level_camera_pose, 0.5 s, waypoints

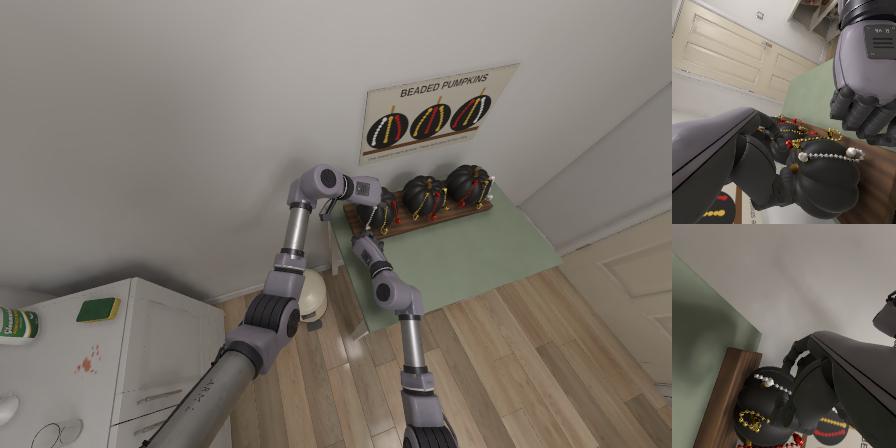R 116 667 337, 36 41 84, -89 -11 44, 11, tips 16 28 108, 22 65 110, 5 44 75, -11 40 66, -27 38 59. L 102 566 409, 21 85 49, -97 12 20, 12, tips 15 -28 109, 23 -65 110, 5 -43 74, -11 -40 66, -27 -38 59. Base. Head 0 60. Camera 1592, 0 87 50, 100 0 0
R529667334536541584411489544011t500500500i500500500m500500500r500500500l500500500 L526641352521585549403512520012t500500500i500500500m500500500r500500500l500500500 B500500500 E500500

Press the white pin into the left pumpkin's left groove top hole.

R530667332536540584410490543011t499499501 L522641349521585548403513520012i500501499 E498501
